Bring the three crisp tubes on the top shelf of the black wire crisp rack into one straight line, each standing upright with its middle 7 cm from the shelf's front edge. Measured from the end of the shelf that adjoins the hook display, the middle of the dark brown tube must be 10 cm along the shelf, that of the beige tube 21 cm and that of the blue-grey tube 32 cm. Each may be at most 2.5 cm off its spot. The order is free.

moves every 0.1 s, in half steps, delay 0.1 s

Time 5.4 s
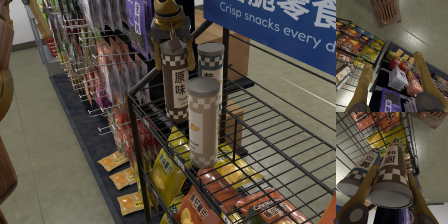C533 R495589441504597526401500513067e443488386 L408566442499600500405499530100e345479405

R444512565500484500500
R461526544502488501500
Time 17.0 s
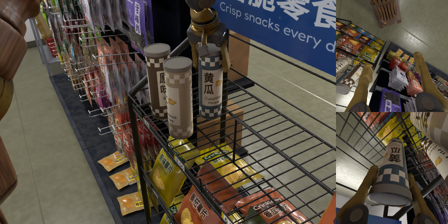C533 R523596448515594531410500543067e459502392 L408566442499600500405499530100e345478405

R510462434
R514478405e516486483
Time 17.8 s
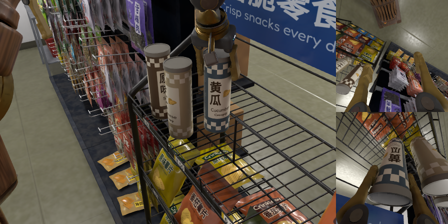C533 R524589420515594531410500543067e463485374 L408566442499600500405499530100e345478405

R448502417e495482476
R457514439e508498493
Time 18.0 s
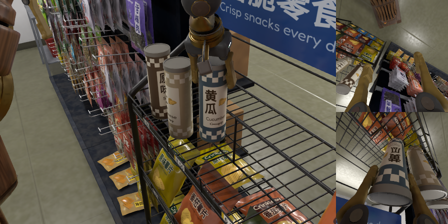C533 R519589411515594531410500543067e463480367 L408566442499600500405499530100e345479405

R471528458e521514507
R486534474e525528522
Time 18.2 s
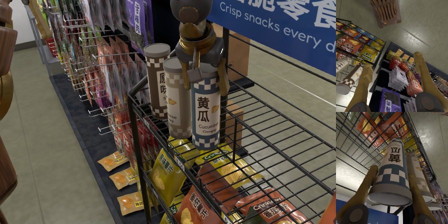C533 R515590406515594531410500543067e464477362 L408566442499600500405499530100e345479405

R494532484
R499520493
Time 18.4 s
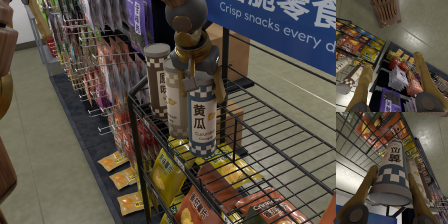C533 R513594403515594531410500543067e469478359 L408566442499600500405499530100e345479405

R499512493
hold
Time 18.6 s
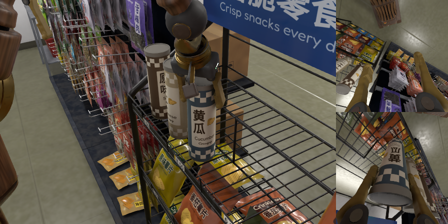C533 R513596403515594531410500543067e470479358 L408566442499600500405499530100e345479405

hold
hold
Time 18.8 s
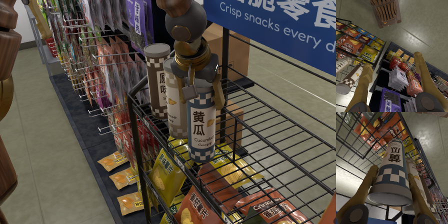C533 R513596403515594531410500543067e471479358 L408566442499600500405499530100e345479405

hold
R501500494500500500533
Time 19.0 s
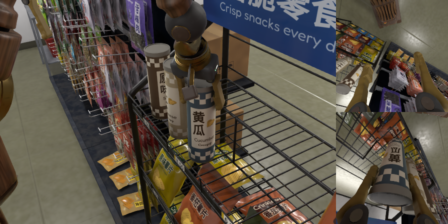C533 R513596403515594531410500543067e471479358 L408566442499600500405499530100e345479405

hold
hold
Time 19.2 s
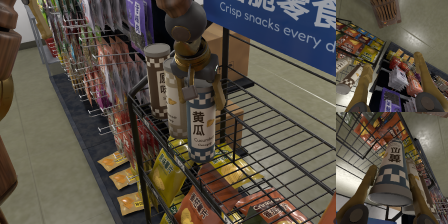C533 R513596403515594531410500543088e471479358 L408566442499600500405499530100e345479405

hold
hold
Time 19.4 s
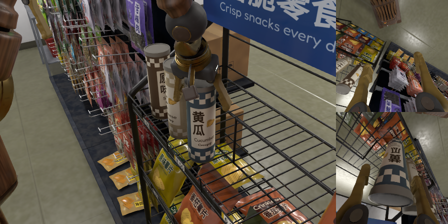C533 R513596403515594531410500543100e471479358 L408566442499600500405499530100e345479405

hold
R499486493
R497466488
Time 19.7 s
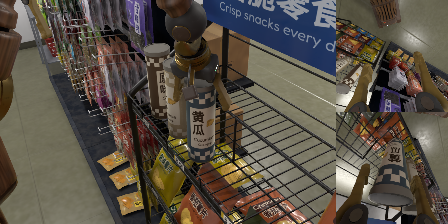C533 R513596403515594531410500543100e470479358 L408566442499600500405499530100e345479405

R495438482
R491414476501500498500
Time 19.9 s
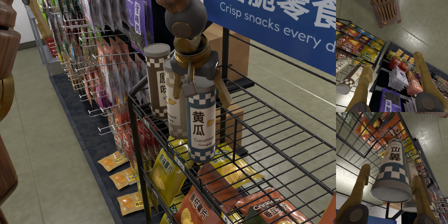C533 R513593402514594531410500543100e469478358 L408566442499600500405499530100e345479405

R488398468497500501500e396478545
R482394457489500504500
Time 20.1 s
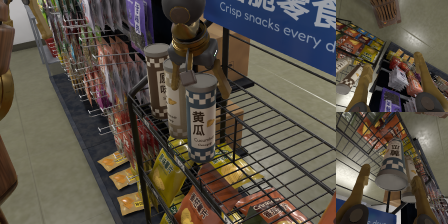C533 R512585401515594531410500543100e462474358 L408566442499600500405499530100e345479405

R477404448484500506500
R473420439481500507500
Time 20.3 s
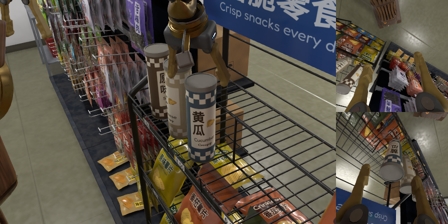C533 R510576397513595529409500542100e452471359 L408566442499600500405499530100e345479405

R475440438484500506500
R479456444489500506500
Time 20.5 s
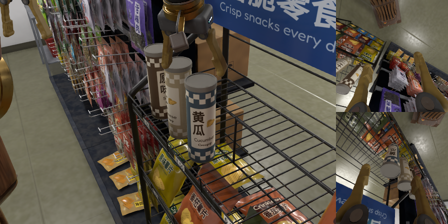C533 R507570393512596524409501542100e443469360 L408566442499600500405499530100e345479405

R485472460492500503500
R493484477
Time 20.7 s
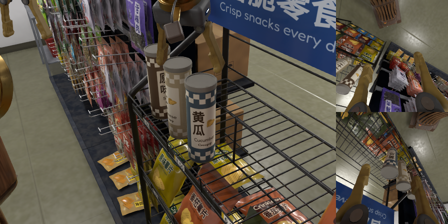C533 R506566388510597521409500542100e439468359 L408566442499600500405499530100e345479405

R496494489497500501500
hold
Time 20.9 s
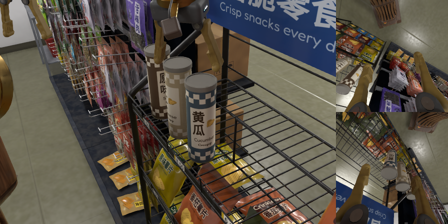C533 R505565387510598519409501542100e437468358 L408566442499600500405499530100e345479405

hold
hold
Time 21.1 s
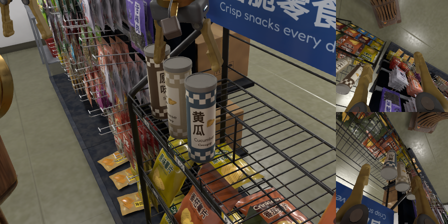C533 R505565387509598519409500543100e437468358 L408566442499600500405499530100e345479405

hold
hold
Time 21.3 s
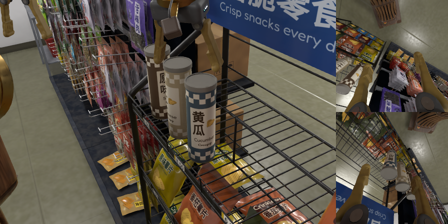C533 R505565387509598519409500542100e437468359 L408566442499600500405499530100e345479405

hold
hold
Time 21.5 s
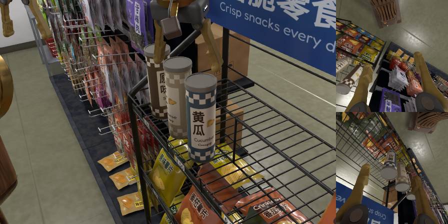C533 R505565387509598519409500542100e437468359 L408566442499600500405499530100e345479405

hold
hold
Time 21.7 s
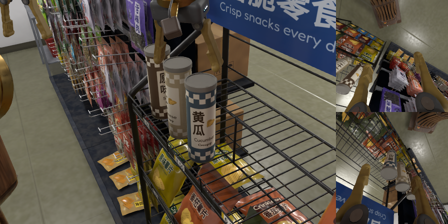C533 R505565387509598519409500542100e437468359 L408566442499600500405499530100e345479405

done
